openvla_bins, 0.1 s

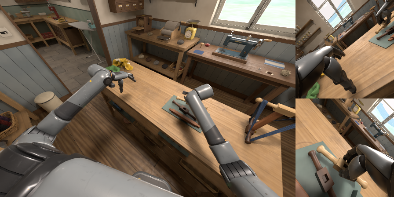R 317 23 720, 1 67 74, 40 -68 62, 26, tips 17 26 123, 25 68 125, 6 67 124, -14 66 121. L -139 -91 679, 17 52 84, -66 69 -30, 96, tips 17 13 122, 29 -106 123, 6 -107 125, -18 -107 121. Camera 630, 0 -67 -74

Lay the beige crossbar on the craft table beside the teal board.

121 130 127 128 118 116 29 128 128 128 128 128 128 128 128 128 128 128 128 128 128 128 128 128 128 255 128 128 128 128 128 128 128 128 128 128 128 128
